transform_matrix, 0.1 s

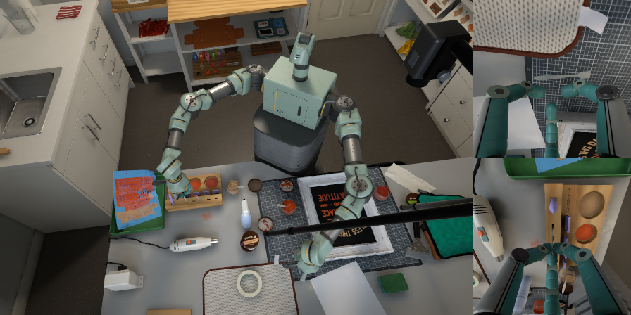R 650 -238 151, 0 0 -100, -99 -12 0, 0, tips 0 -7 147, 7 4 147, -7 4 146. L 634 351 31, 0 0 -100, -30 -95 0, 26, tips 0 24 133, 18 -10 133, -17 -10 133. Base. Camera 945 308 1280, -43 -33 -84, -52 85 -7
right matrix: 0.117 -0.993 -0.001 0.650 -0.993 -0.117 -0.004 -0.238 0.003 0.001 -1.000 0.151; gripper: 0.000; thumb: 0.000 -0.007 0.147; index: 0.007 0.004 0.147; middle: -0.007 0.004 0.146
left matrix: 0.952 -0.305 0.000 0.634 -0.305 -0.952 -0.001 0.351 0.000 0.001 -1.000 0.031; gripper: 0.026; thumb: 0.000 0.024 0.133; index: 0.018 -0.010 0.133; middle: -0.017 -0.010 0.133
base: 0.000 0.000 0.000

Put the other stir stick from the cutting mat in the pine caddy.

right matrix: 0.117 -0.993 -0.001 0.650 -0.993 -0.117 -0.005 -0.238 0.004 0.001 -1.000 0.151; thumb: 0.000 -0.001 0.143; index: 0.000 0.000 0.143; middle: 0.000 0.000 0.142
left matrix: 0.942 -0.336 -0.001 0.631 -0.336 -0.942 -0.002 0.348 -0.001 0.002 -1.000 0.032; gripper: 0.022; thumb: 0.000 0.020 0.133; index: 0.016 -0.010 0.133; middle: -0.016 -0.009 0.133
